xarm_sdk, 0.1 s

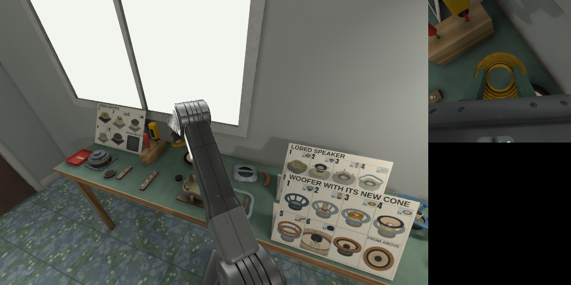R 653 541 146, 28 52 -81, 88 -47 0, 43. Base. Camera -86 32 758, 76 27 -59, 34 -94 0
arm.set_servo_cartesian([652.6, 540.6, 146.2, -179.9, -36.2, 62.1])
arm.set_gripper_position(334)
base.move(0.0, 0.0, 0.0)

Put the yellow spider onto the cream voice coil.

arm.set_servo_cartesian([646.8, 486.3, 157.4, -180.1, -36.1, 59.2])
arm.set_gripper_position(274)
base.move(-0.1, 0.0, 0.0)
